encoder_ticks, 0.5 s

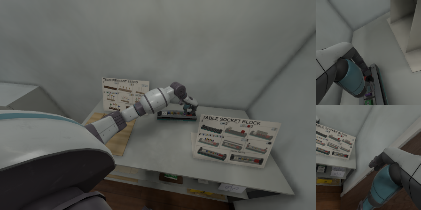R joints -56 51 130 138 117 -101 15, 151 -499 588, 0 0 -100, 100 0 0, 119, tips 21 -14 152, 30 130 154, 6 130 154. L joints 46 33 -34 92 58 -69 -20, 729 158 99, 0 -1 -100, -65 76 -1, 8, tips 22 -38 153, 24 -76 155, 9 -55 79. Torso joints 547. Base. Head 34 44. Camera 125 46 730, 59 40 -70, 56 -83 0
1409,2631,3523,3620,3382,900,2221,119,21,-14,152,30,130,154,6,130,154,2577,2425,1661,3094,2708,1265,1820,8,22,-38,153,24,-76,155,9,-55,79,547,0,0,2048,2438,2551

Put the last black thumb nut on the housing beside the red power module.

1409,2630,3523,3620,3383,901,2221,119,21,-14,152,30,130,154,6,130,155,2599,2360,1633,3055,2635,1286,1873,0,23,-48,151,25,-67,152,9,-55,79,547,0,0,2048,2437,2551
